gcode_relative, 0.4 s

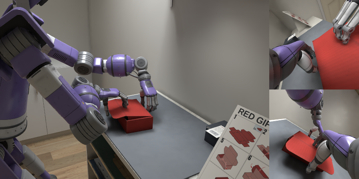R 414 3 911, 42 -1 -91, 91 -2 42, 73, tips 11 -12 123, 21 77 125, 4 75 124, -13 77 121. L 560 2 884, -5 -1 -100, -10 100 0, 36, tips 15 -21 124, 21 -72 125, 4 -72 125, -12 -73 122. Base. Camera 90 -964 1411, 36 86 -37, 92 -38 2

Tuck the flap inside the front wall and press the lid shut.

T1 G91 G1 X10.2 Y-0.2 Z7.7 A-0.2 B-4.5 C0.0 S71.4
T1 M100 (thumb) 0.1 1.6 0.3
T1 M100 (middle) 0.0 0.1 1.1
T2 G91 G1 X0.0 Y0.0 Z0.0 A0.0 B0.0 C0.0 S36.1
